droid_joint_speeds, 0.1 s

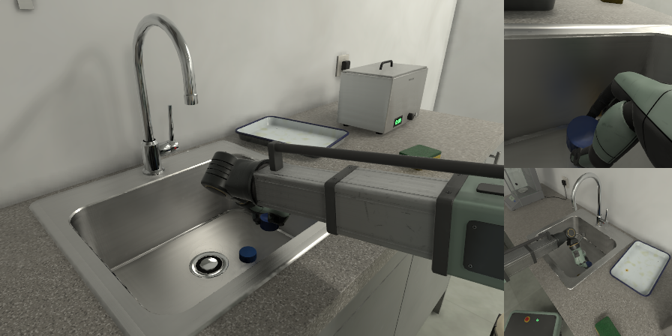R joints 40 82 118 118 -42 -93 144, 437 -518 812, 6 -42 -90, -99 -13 0, 26, tips 15 17 125, 15 73 125, 6 44 63, -10 42 56. Torso joints 574. Camera 473 179 1274, 1 -91 -42, -100 -1 -1

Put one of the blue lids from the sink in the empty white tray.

[0.01, 0.34, -0.044, -0.044, -0.03, 0.17, -0.34, 0.88, 0.000, 0.000, 0.000, 0.000, 0.000, 0.000, 0.000, 0.000, 0.000, 0.000, 0.000, 0.000, 0.000]
